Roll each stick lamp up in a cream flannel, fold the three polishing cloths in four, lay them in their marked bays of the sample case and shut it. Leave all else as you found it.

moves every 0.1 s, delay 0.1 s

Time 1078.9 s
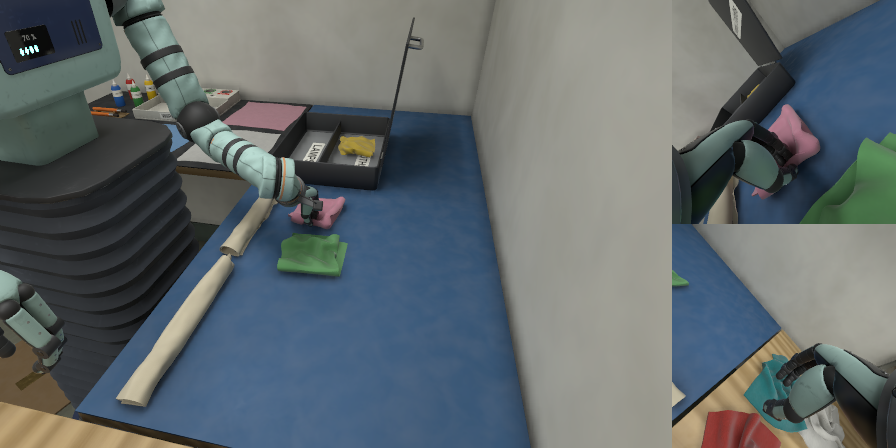C535 R434572305500600500599500485029t512519605i518560605m503560605e342507289 L485629436507600507473509404006t514467602i517451603m503446604e423581463

Li500503500
Lt500494498i500503499m500504499
L500500501i500504499
Lt501493498m500504499
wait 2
L500495503i500504499
L500491505m500503500
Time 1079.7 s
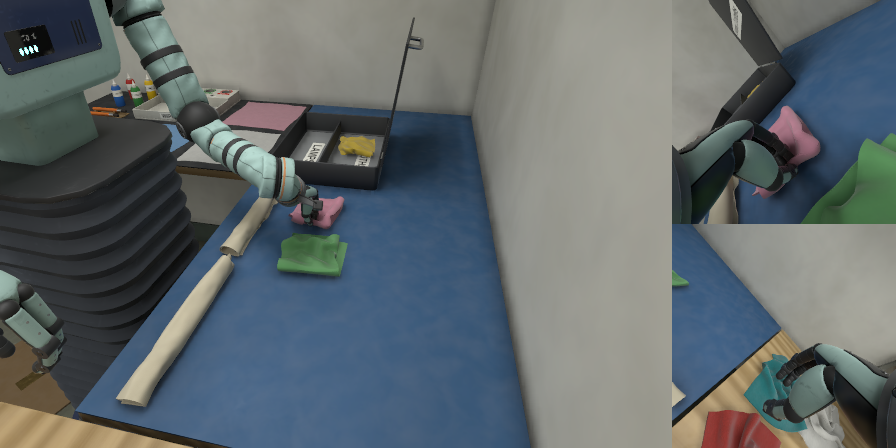C535 R434572305500600500599500485029t512519605i518560605m503560605e343507289 L485629437507600507473509404003t514466602i518452604m503449604e423581463

L501488506500501499500t500494498i500505499
L501485506t500494498i499506498m500502500
L501483507m500503499
L501482507501500499500t500493498
L501481508i500506498
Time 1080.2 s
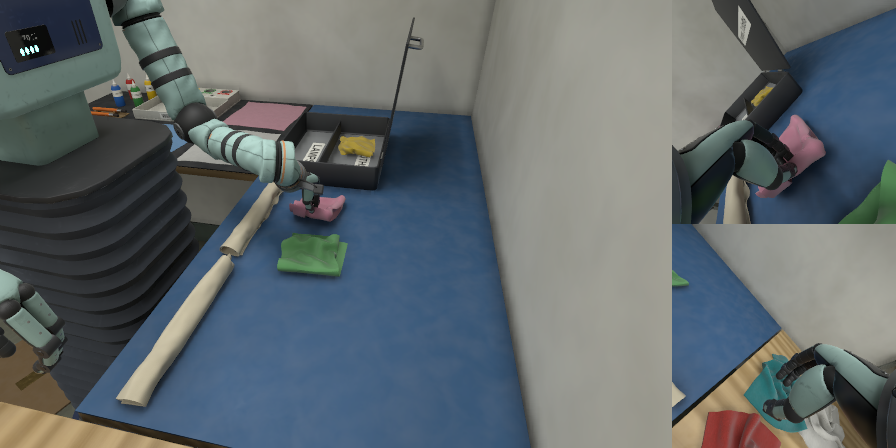C535 R434572305500600500599500485029t512519605i518560605m503560605e342507289 L486621440508599507472509404001t513465602i517453604m503451604e421582464

L501481508501501500500
L501479509501501500500m500503499
L502477510t501493497e501500501
L503474512502500500500e503499502
L503471513i500507497e503499500
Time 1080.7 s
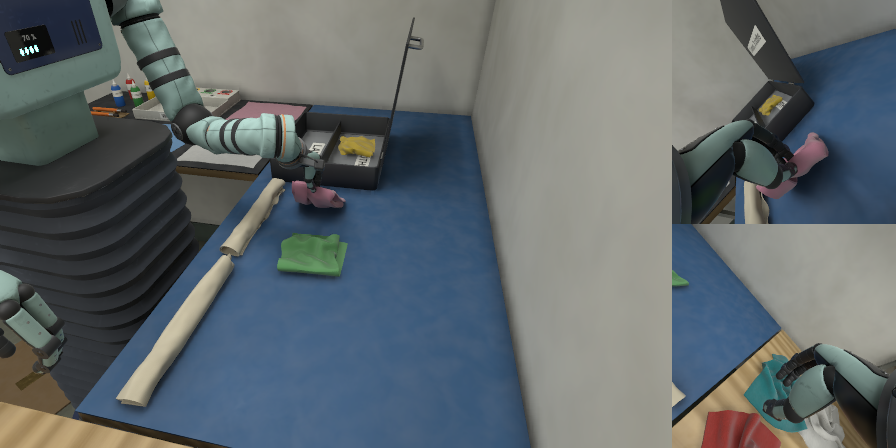C535 R434572305500600500599500485029t512519605i518560605m503560605e342507289 L487610444508599508471511405000t513465603i518452605m503451604e419583464

L503470513e500499495
L503470513502501500500e498498490
L503471513i499507498e499498488
L503474512e501497489
L503478511502500500500e502497491
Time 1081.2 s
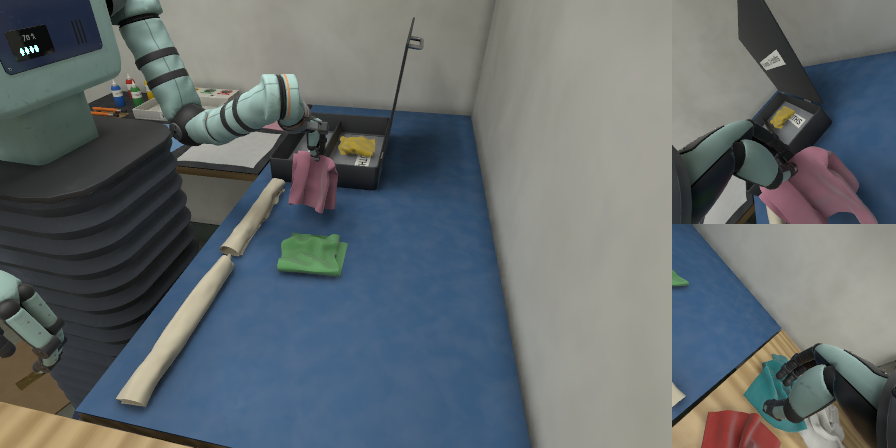C535 R434572305500600500599500485029t512519605i518560605m503560605e342507289 L489594451508599510470512406000t514465602i518452605m503451604e419582461

L502482508
L500490505t501492497
hold
hold
hold
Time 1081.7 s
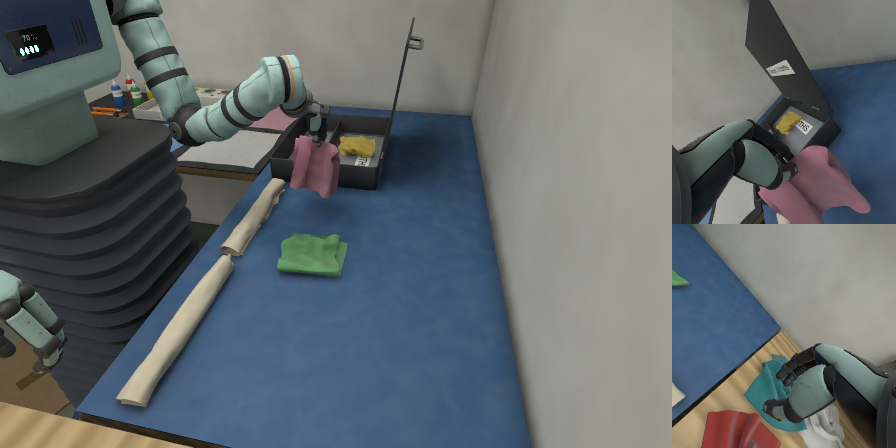C535 R434572305500600500599500485029t512519605i518560605m503560605e342507289 L490588454508599512469514406000t513465603i517453605m503452604e420581458

hold
hold
hold
hold
hold
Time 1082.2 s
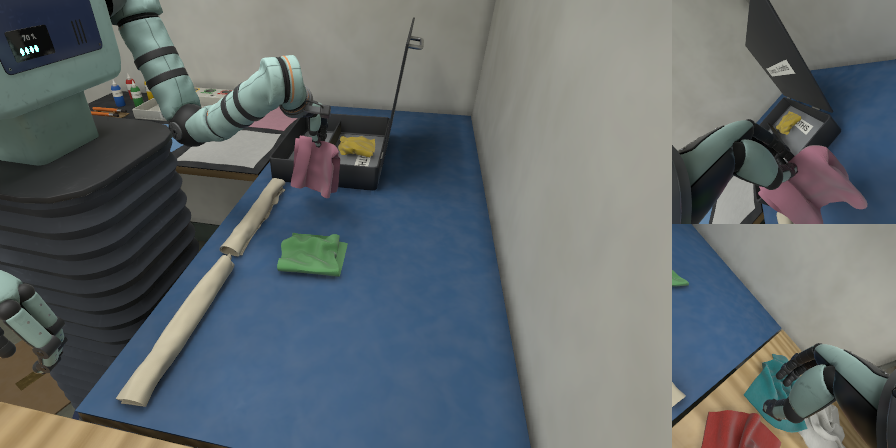C535 R434572305500600500599500485029t512519605i518560605m503560605e342507289 L490588453508599512470514406000t513465603i517453605m503452604e420581458

hold
hold
hold
hold
hold
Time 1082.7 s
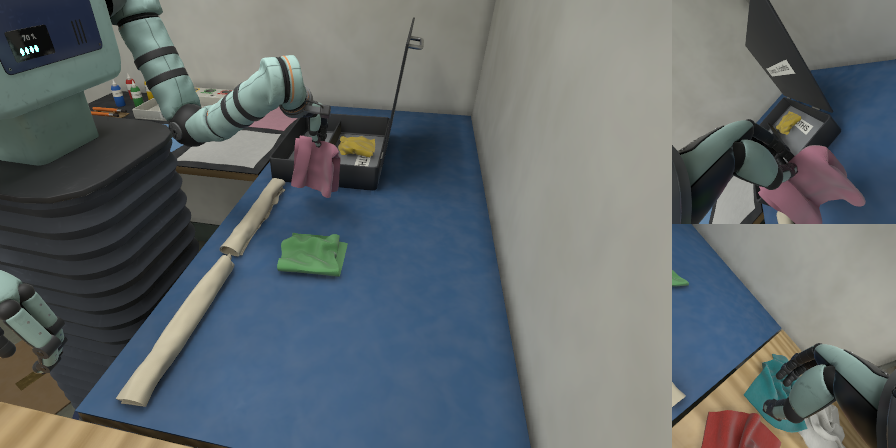C535 R434572305500600500599500485029t512519605i518560605m503560605e342507289 L490588453508599512470514406000t513465603i517453605m503452604e420581458

hold
hold
hold
hold
hold
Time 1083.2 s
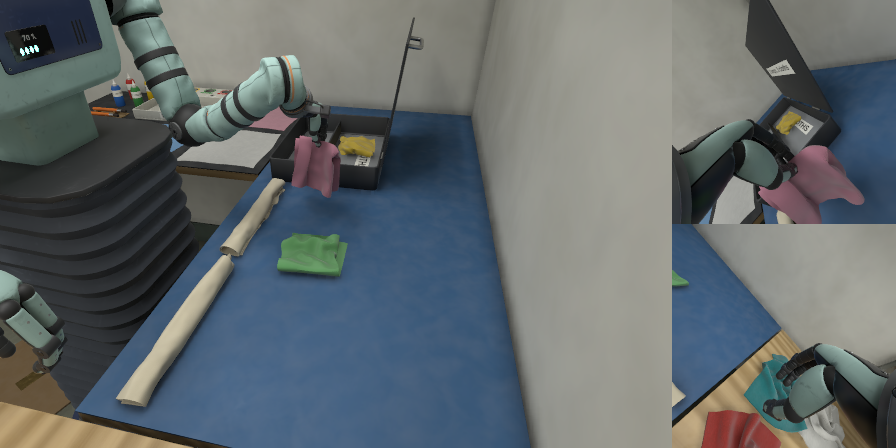C535 R434572305500600500599500485029t512519605i518560605m503560605e342507289 L490588453508599512470514406000t513465603i517453605m503452604e420581458

hold
hold
hold
hold
hold
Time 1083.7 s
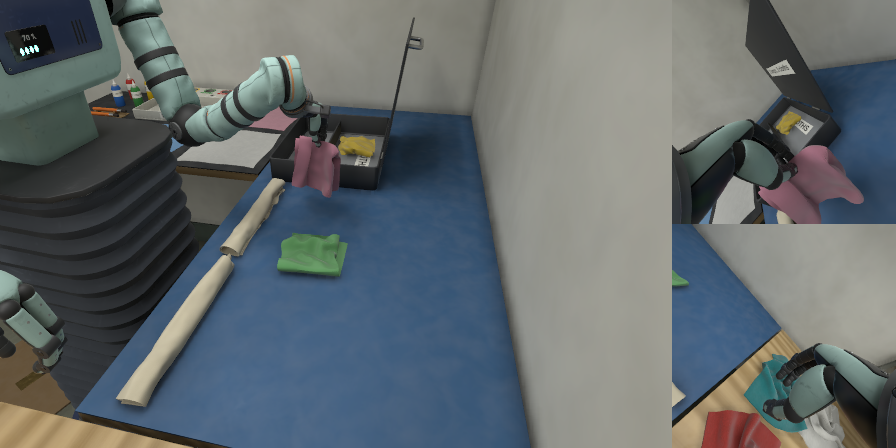C535 R434572305500600500599500485029t512519605i518560605m503560605e342507289 L490588453508599512470514406000t513465603i517453605m503452604e420581458

hold
hold
hold
hold
hold
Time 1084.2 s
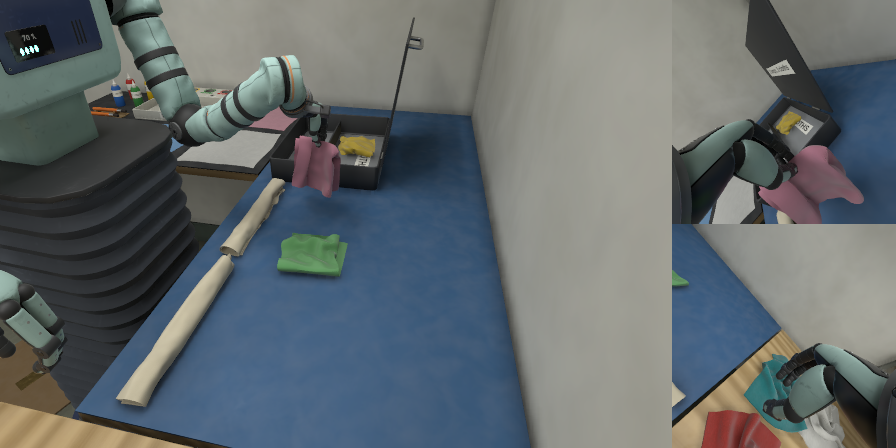C535 R434572305500600500599500485029t512519605i518560605m503560605e342507289 L490588453508599512470514406000t513465603i517453605m503452604e420581458

hold
hold
hold
L503493512
L507487523500499501500
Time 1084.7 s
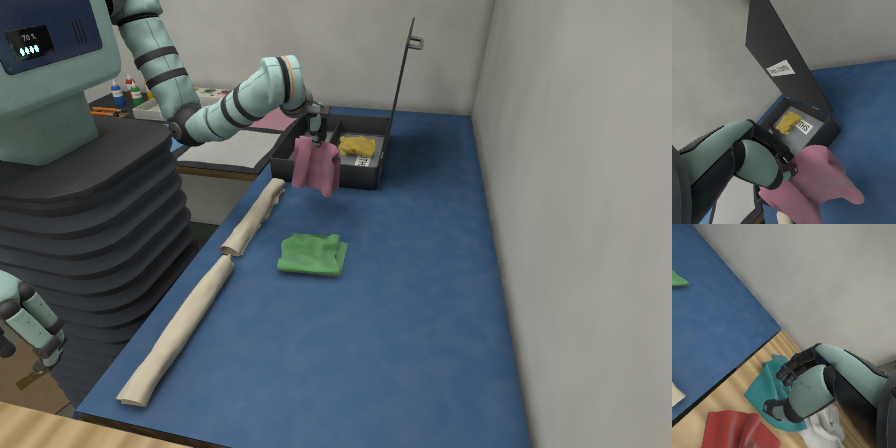C535 R434572305500600500599500485029t512519605i518560605m503560605e342507289 L490588454508599512469514406000t513465603i517453605m503452604e420581458

L510484530500498501500
L512484535500498501500
L512486537
L511489537501498500500e512498516
L511493538501498500500e510498516
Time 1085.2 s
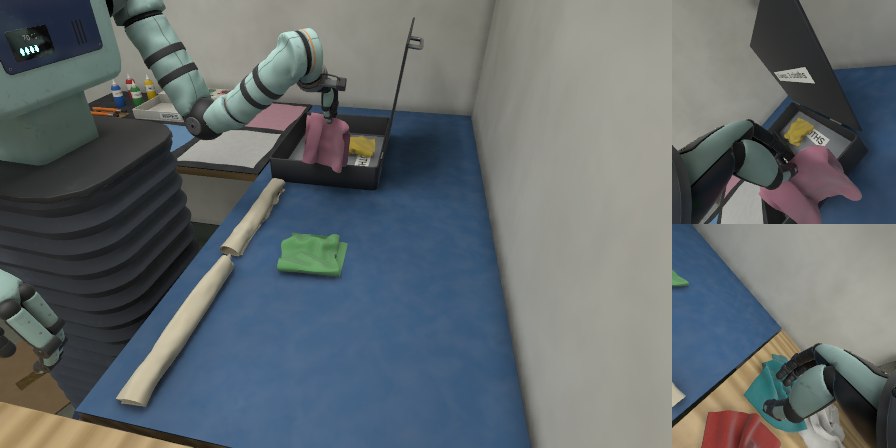C535 R434572305500600500599500485029t512519605i518560605m503560605e342507289 L496581472506599512472513405000t513465603i517453605m503452604e426580464

L511497540501498500500e509498521
L512499542502498500500
L512500544502498500500
L513500546502498500500
L513500546502498499500
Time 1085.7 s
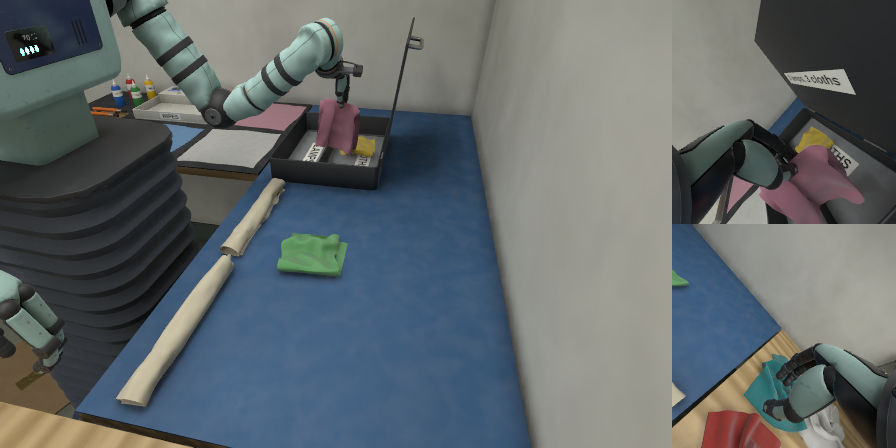C535 R434572305500600500599500485029t512519605i518560605m503560605e342507289 L503580494504599515476515404000t513465603i517453605m503452604e432578477

L512500546502498499500
L512500546503498499500
L512500544503499499500
L511500542503499499500
L510500540503499499500
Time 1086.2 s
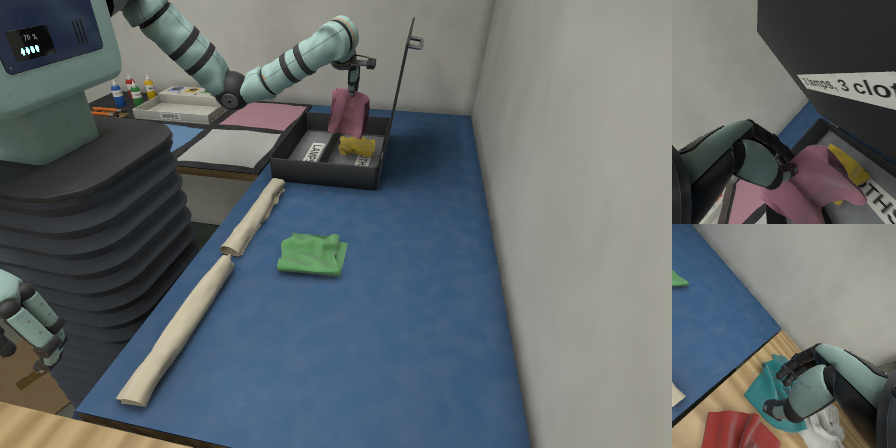C535 R434572306500600500599500485029t512519605i518560605m503560605e342507289 L510581519504598520479520404000t513465603i517453605m503452604e435573495

L510500537503499499500e502486529
L508501533503499498500e501487526
L507502529503500498500e500489521
L505506525503500499500e499491518
L504512522504500499500e498492515
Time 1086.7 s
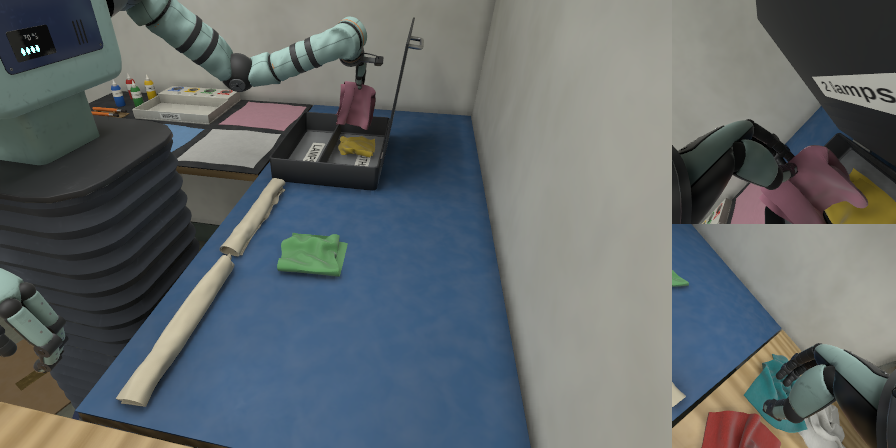C535 R434572306500600500599500485029t512519605i518560605m503560605e342507289 L516582538505597526481526405000t513465603i517453605m503452604e437566509

L504518521504500499500
L503521519504500499500
L502521514504501498500
L501519508503501498500
L499514502502500499500
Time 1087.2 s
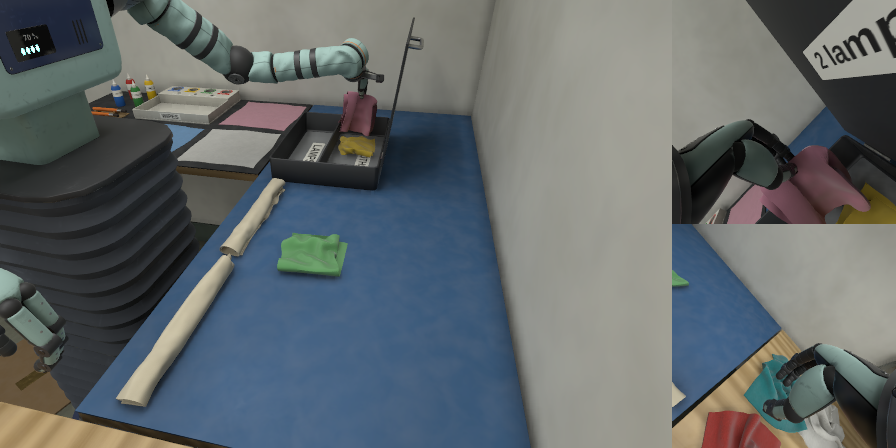C535 R434572306500600500599500485029t512519605i518560605m503560605e342507289 L518593548506594533482534408000t513465603i517453605m503452604e436563515

L498510496502500499500
L498508491
L497507487501500500500
L496506485501500500500
L496506484501500500500
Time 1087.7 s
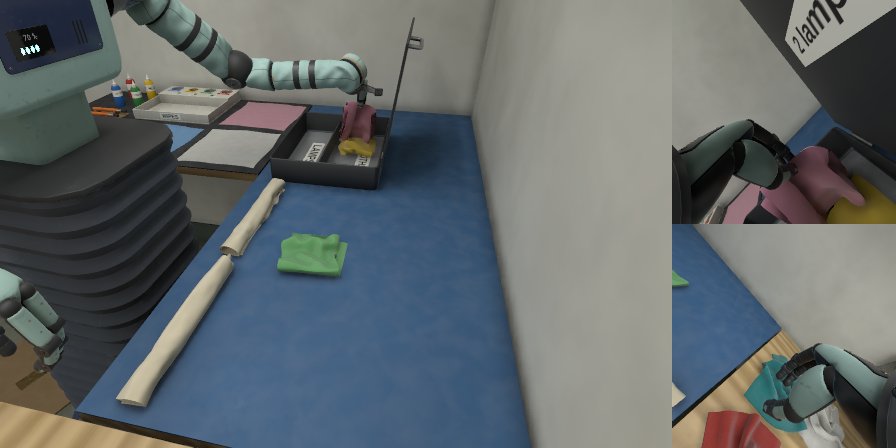C535 R434572306500600500599500485029t512519605i518560605m503560605e342507289 L517599544507593536482536409000t513465603i517453605m503452604e435565513

L496506484
L496507485e498505494
L496509486e498504495
L496511486
L497512486
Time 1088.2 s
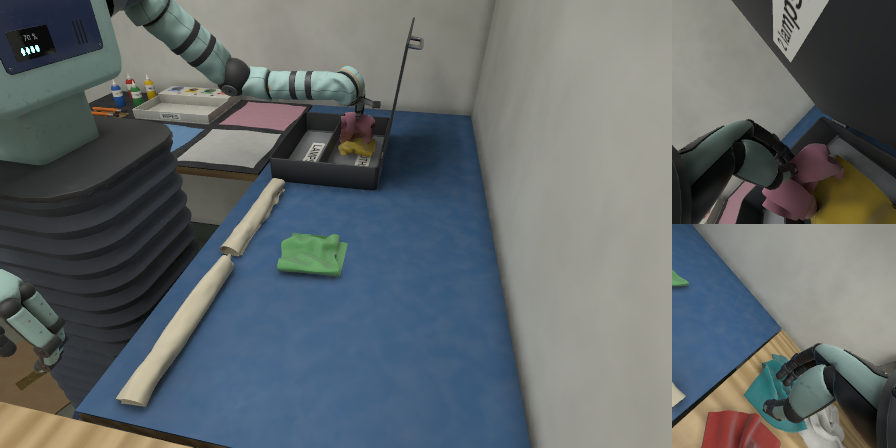C535 R434572306500600500599500485029t512519605i518560605m503560605e342507289 L515604536507593537482537409000t513465603i517453605m503452604e434569509

L497513486
L496513486
L496512488
L497510490
L498508492
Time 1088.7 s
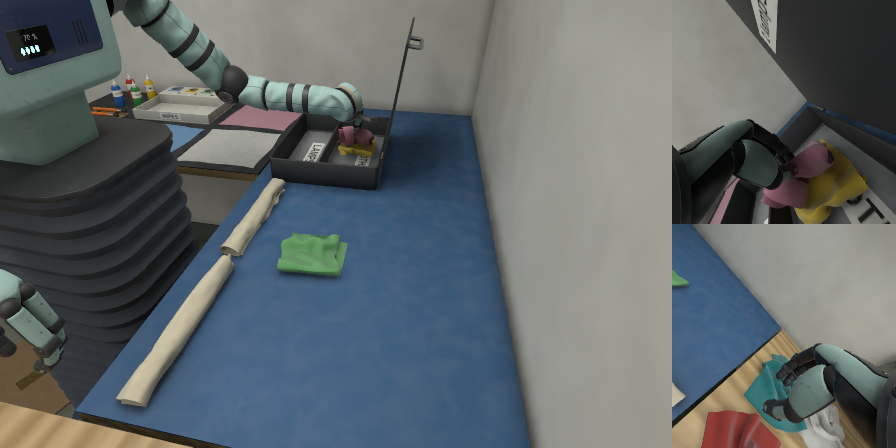C535 R434572306500600500599500485029t512519605i518560605m503560605e342507289 L514612528507593537482537409000t513465603i517453605m503452604e433572504

L498504496
hold
hold
hold
L499502497
L498505492
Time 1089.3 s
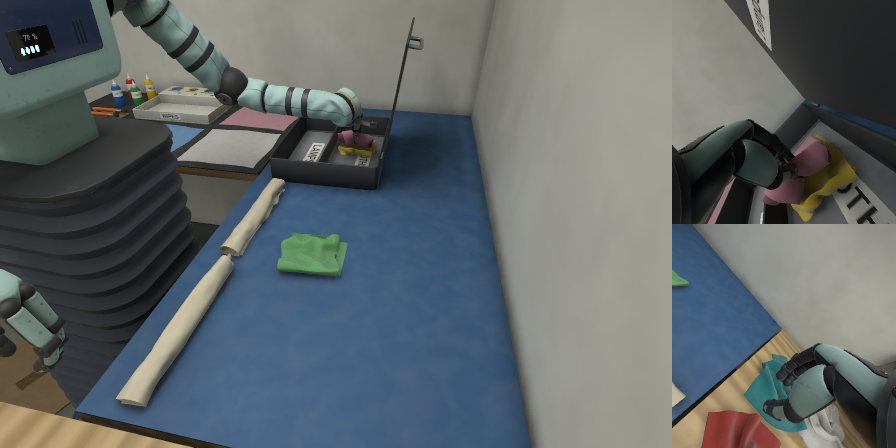C535 R434572306500600500599500485029t512519605i518560605m503560605e342507289 L513613526507593536482537409000t513465603i517453605m503452604e433573502

L498507490499500500500
L498509489498500500500
L498510489
L498510490498500500500
L498510491497500500500
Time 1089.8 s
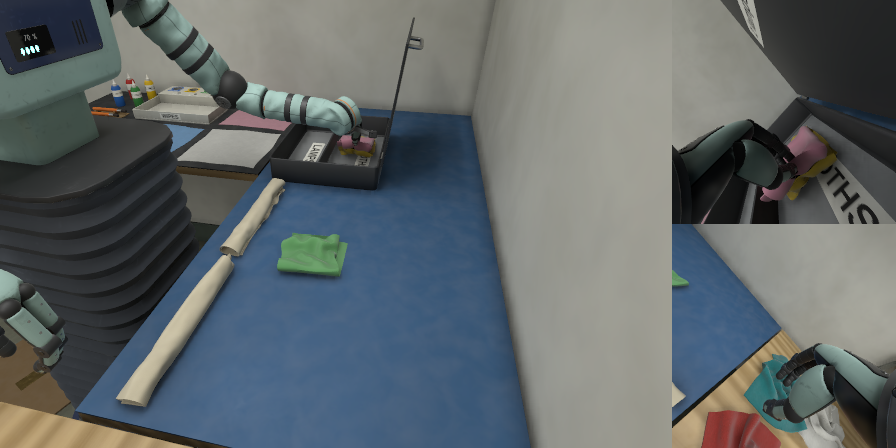C535 R434572306500600500599500485029t512519605i518560605m503560605e342507289 L513618521507593535482536408000t513465603i517453605m503452604e433574499

L498510492497500500500
L499509494496500500500
L499508496496500501500
L499504498
hold
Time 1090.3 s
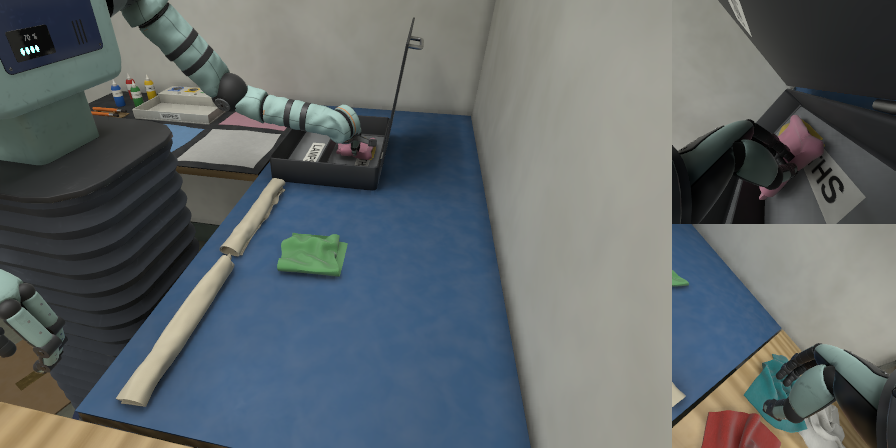C535 R434572306500600500599500485029t512519605i518560605m503560605e342507289 L512624516506595529482530406000t513465603i517453605m503452604e433575496

hold
L499499500
L499499500498500500500t500494498i500505498e501499504
L499499499497500500500t500502500i500500499m500499500
L499499499497500501500t499507502i500496501m500496501
L499498499497500501500t499512502i500491501m500492501
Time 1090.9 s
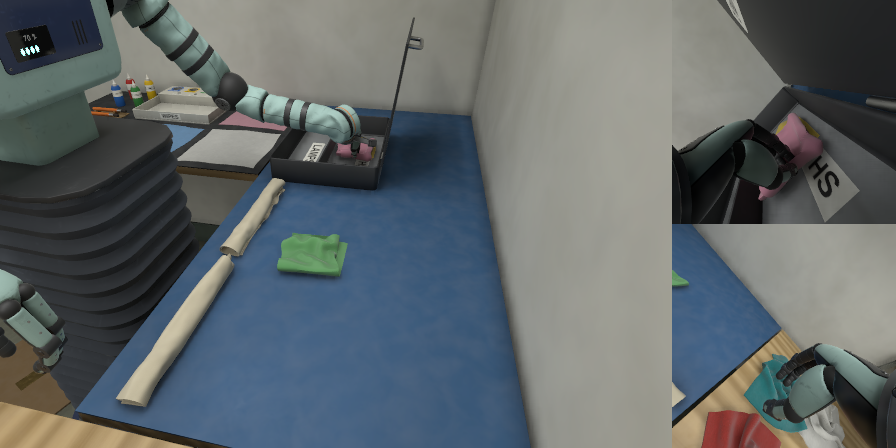C535 R434572306500600500599500485029t512519605i518560605m503560605e342507289 L512625515506596527482527406001t513466603i518453605m503452604e433575497

L499498499497501501500t499508502i500494501m500496501
L499499499497500501500t500510500i500492500m500493500
L499498499497500500500t500502500i500499500m500499500
L498496499497500500500t500506500i500495500m500494500
L498493499497500501500t500502500i500499500m500498500
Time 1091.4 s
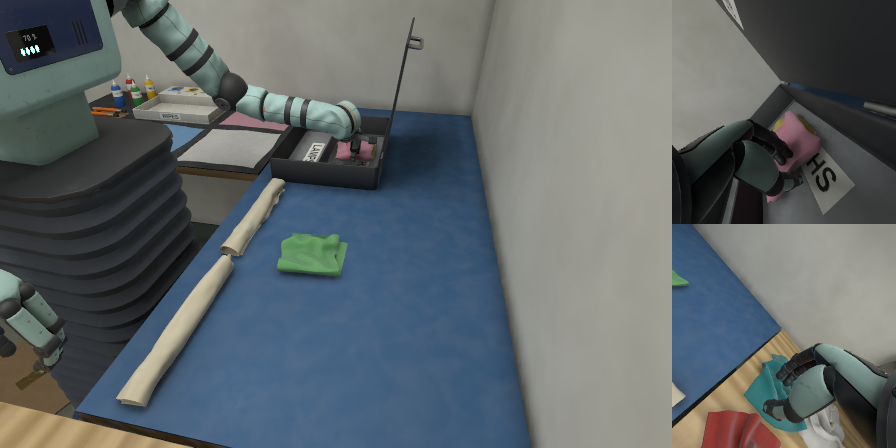C535 R434572306500600500599500485029t512519605i518560605m503560605e342507289 L512625514504598521481522404021t512478604i518444605m503444605e433575497

L498488499497501501500t500504500i500496500m500496500
L499484499497501500500t500501500i500498500m500499500
L499482499497501501500t500502500i500497500m500498500
L498480498497501501500
L496477498497502501500i500499500
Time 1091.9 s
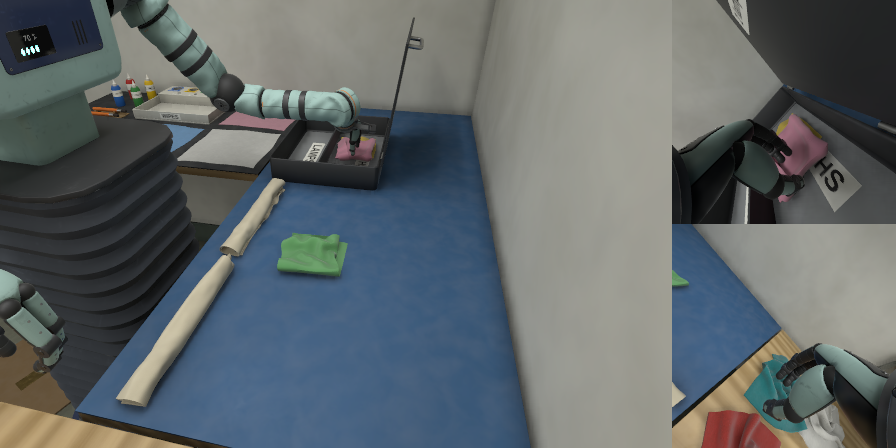C535 R434572306500600500599500485029t512519605i518560605m503560605e342507289 L512618513503599515479516403028t512481604i518440606m503440605e431575498

L495475498496504501500
L494472497496506501500e494501505
L493470497496507501500e495500505
L493473498496507501500e497501502
L494478499497505501500e498501500
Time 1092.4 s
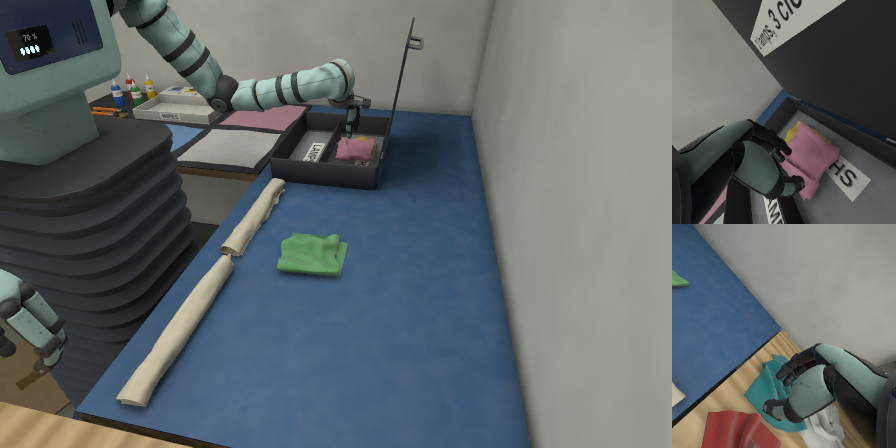C535 R434572306500600500599500485029t512519605i518560605m503560605e342507289 L509604511503600508470508405030t512482604i518439606m503439605e428576499

L497487499499503501500
hold
hold
L499499501
hold
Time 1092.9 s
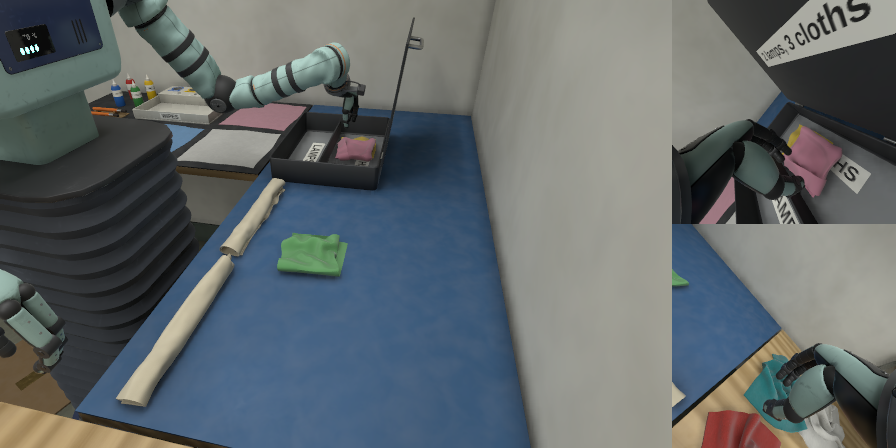C535 R434572306500600500599500485029t512519605i518560605m503560605e342507289 L508598510502600505465506406030t512482604i518439606m503439605e428577499

L497497496500503500500
L495495491499507500500
L493494489499510501500
L492493487499511501500
L492492486499512501500
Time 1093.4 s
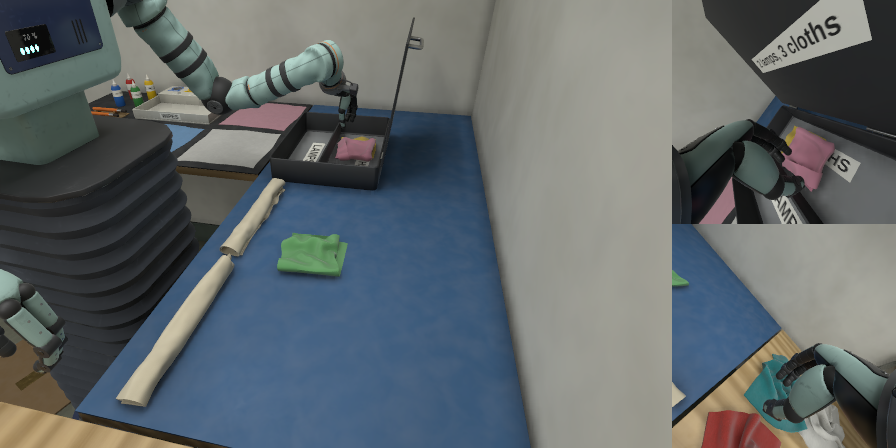C535 R434572306500600500599500485029t512519605i518560605m503560605e342507289 L506596506502600504455505411030t512482604i518439606m503439605e425578499

L491492485499513501500
L490492484499514501500e492502507
L490491483499515501500
L490491482499515501500
L491491481498516501500
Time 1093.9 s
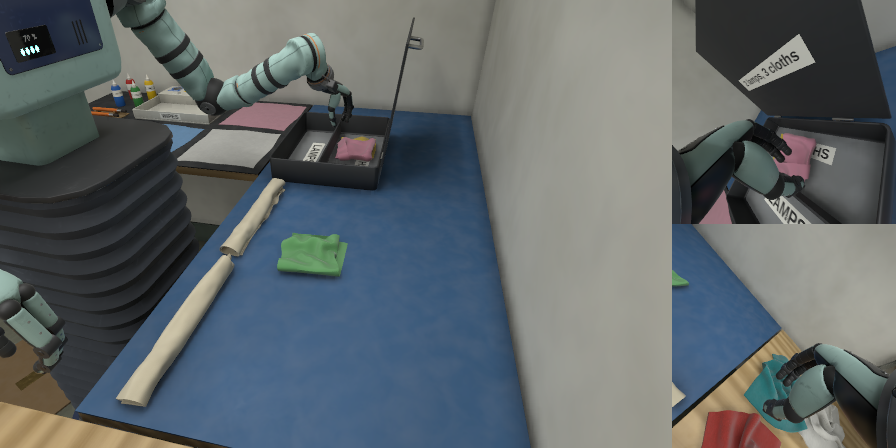C535 R434572306500600500599500485029t512519605i518560605m503560605e342507289 L501592496501600503433503426030t512482604i518439606m503439605e421579502

L491492480498516501500
L490493480499516501500
L491493480499516501500e496498507
L492494480499516501500e498497508
L492496481499516501500
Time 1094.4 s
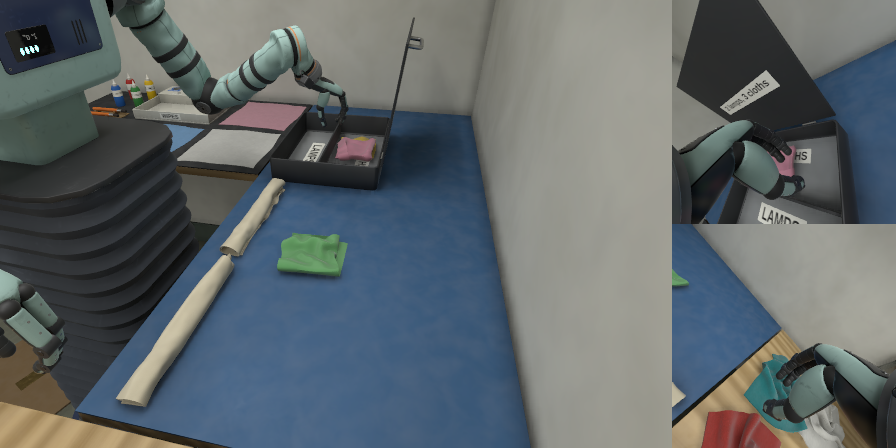C535 R434572306500600500599500485029t512519605i518560605m503560605e342507289 L496589485500600501413501450030t512482604i518439606m503439605e418579504

L493497481499516500500
L494498480499515500500
L494499479499515500500
L494499479499515500500
L494500479499516500500
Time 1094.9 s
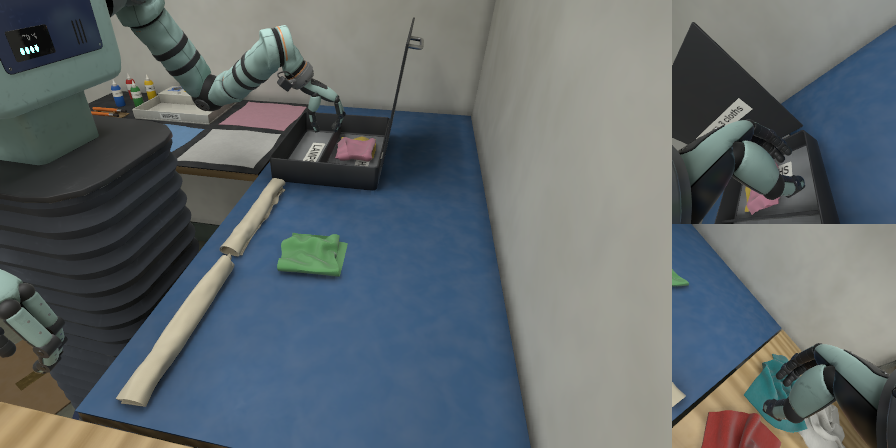C535 R434572306500600500599500485029t512519605i518560605m503560605e342507289 L493588473500600500402500478030t512482604i518439606m503439605e417578507

L495500478499516500500
L495501478499516499500
L494501477500516499500
L494501477500516499500
L495502477499516500500
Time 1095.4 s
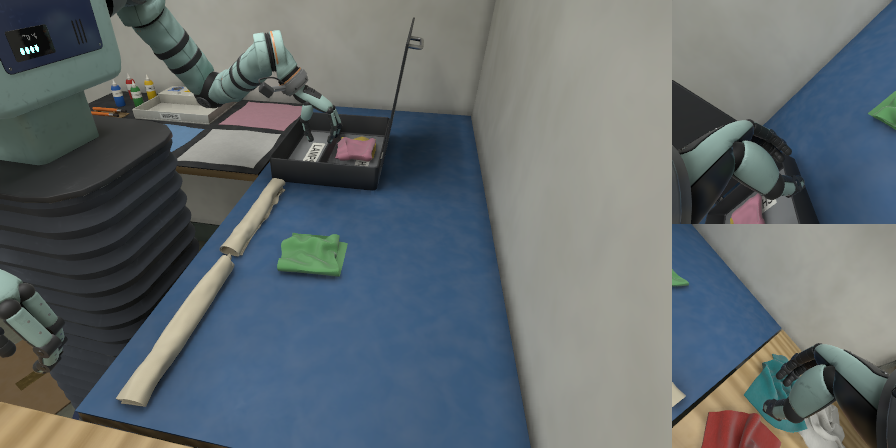C535 R434572306500600500599500485029t512519605i518560605m503560605e342507289 L490589460501600500400501509030t512482604i518439606m503439605e418577509

L495502477499517500500
L495502477500517499500
L495502477500516499500
L495503477499516500500
L496503477499516500500
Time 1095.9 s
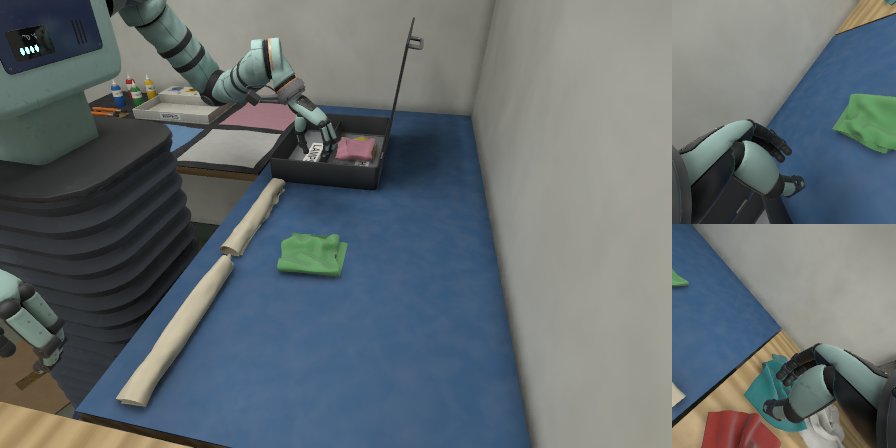C535 R434572306500600500599500485029t512519605i518560605m503560605e342507289 L488591446502600500408502540030t512482604i518439606m503439605e421576509

L496503478500516499500
L496503478500516499500
L496503478499516500500
L496503479500516500500
L496504479500516500500
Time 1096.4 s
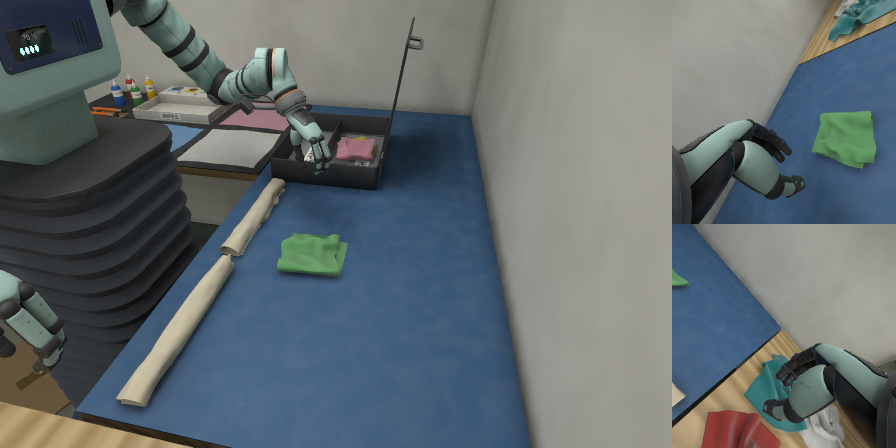C535 R434572305500600500599500485029t512519605i518560605m503560605e342507289 L486594433503600500425502566030t512482604i518439606m503439605e427574507

L497505478500516500500
L497506478500517500500
L497508477500517500500
L498509476501517500500
L499510476501517500500
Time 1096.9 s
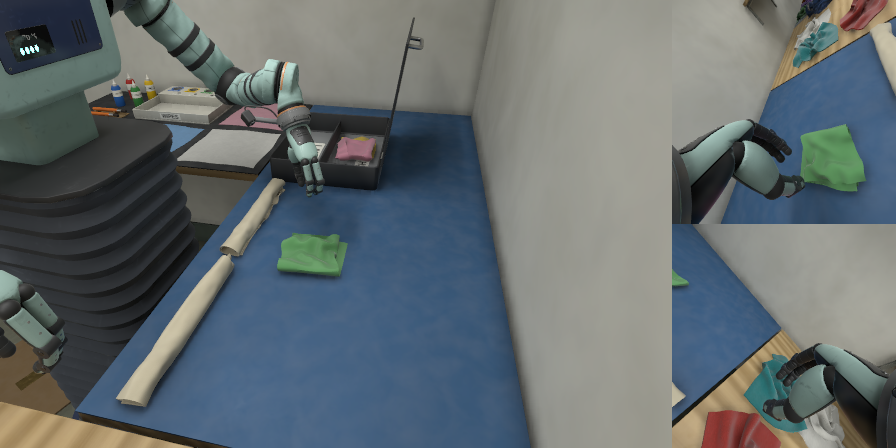C535 R434572305500600500599500485029t512519605i518560605m503560605e342507289 L485599420503600500449501586030t512482604i518439606m503439605e434572501

L499511477501517499500
L499511477501517499500
L499511479501516500500
L499512480501515500500
L500512482502513500500
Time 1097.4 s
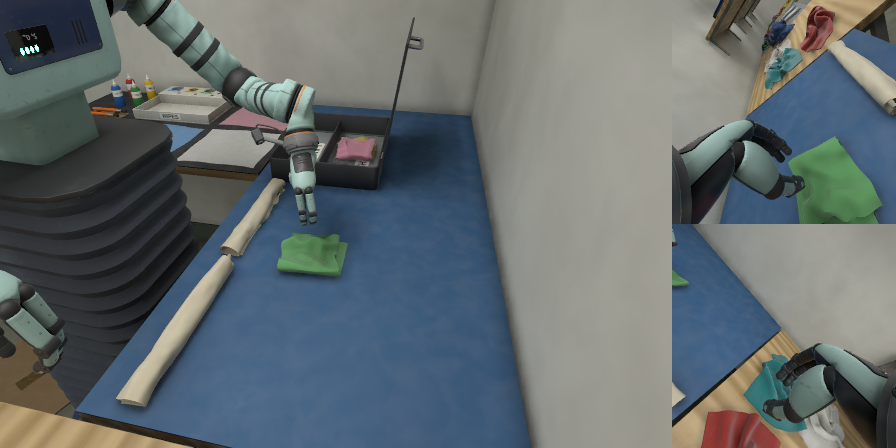C535 R434572305500600500599500485029t512519605i518560605m503560605e342507289 L485606407504600502479498598030t512482604i518439606m503439605e441570491

L500512484502512500500
L500512487501511499500
L500512490501509499500
L500512493501507500500
L500512495501506500500
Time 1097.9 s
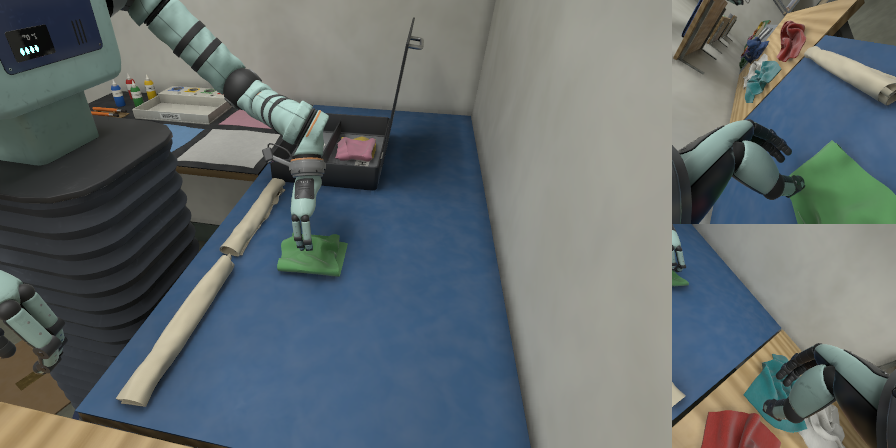C535 R434572305500600500599500485029t512519605i518560605m503560605e342507289 L485614399505600505500495600030t512482604i518439606m503439605e445568481

L500512495500505499500
L500512496500504499500
L500511497501504500500
L500509498501503500500
hold
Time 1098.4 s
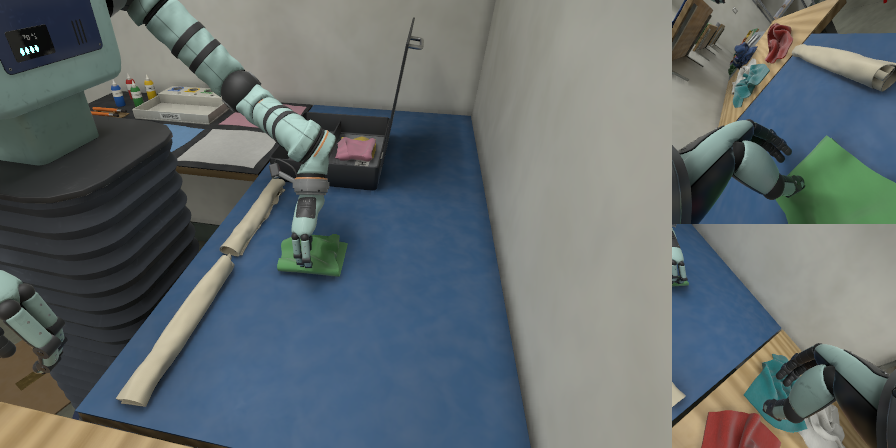C535 R434572305500600500599500485029t512519605i518560605m503560605e342507289 L486621396505600506509494599030t512482604i518439606m503439605e446568476

hold
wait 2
L499499501
Lt501501500
L500501501
L500504500
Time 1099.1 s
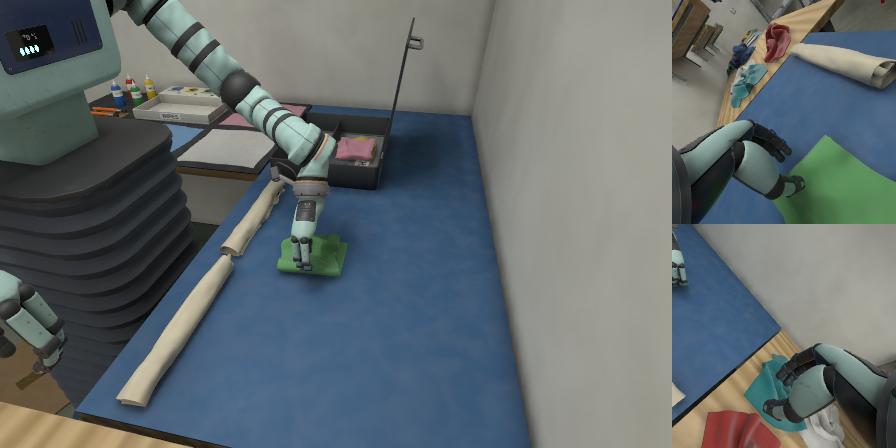C535 R434572305500600500599500485029t512519605i518560605m503560605e342507289 L486622396506600506510493599030t513482604i518439606m503439605e446568475

L500506500
L500507501t500501500i500499500m500499500
L499508501
L499508501
L499506500500501499500
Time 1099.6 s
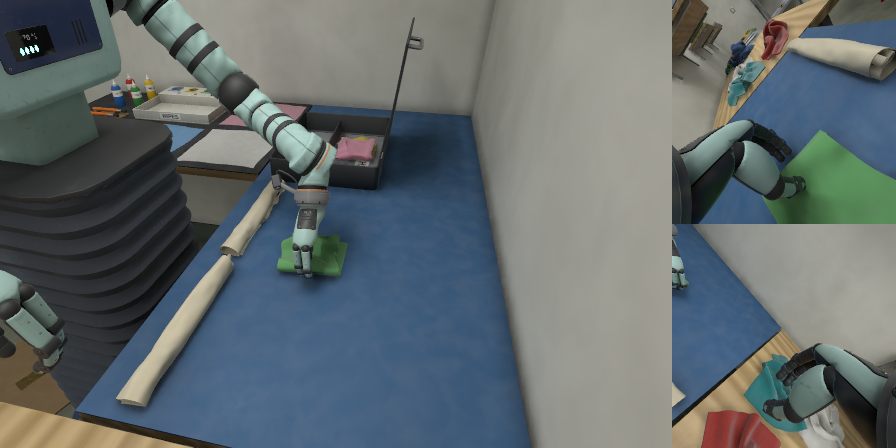C535 R434572305500600500599500485029t512519605i518560605m503560605e342507289 L486627396505600506510493599032t513483604i518439606m503439605e445569473

L500505501
L500502501
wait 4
L499499501
L499500501
Lt500499500i500501500
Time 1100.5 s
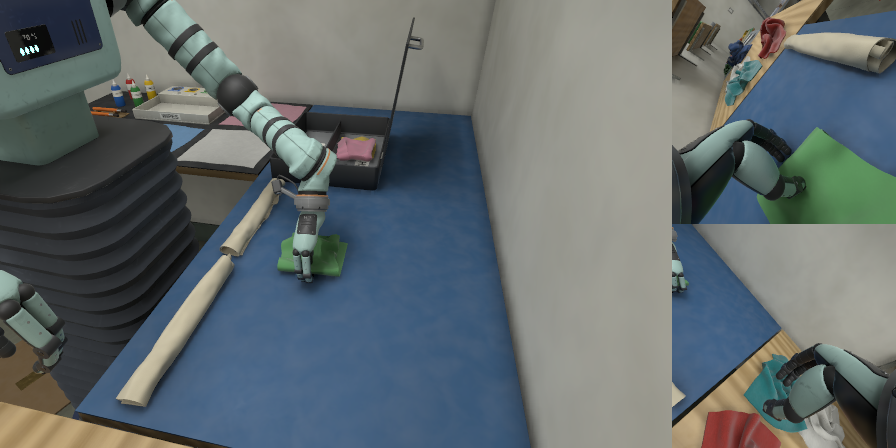C535 R434572305500600500599500485029t512519605i518560605m503560605e342507289 L486629396506600506511493599032t513483604i518438606m503438605e444569472

L500499502t500495499i500504499m500502499
Lt500491498i500507498m501503499
L500499503t501487497i500509498m501504499
Lt500493499i500505500
L499499503t501493499i500504500m500503500
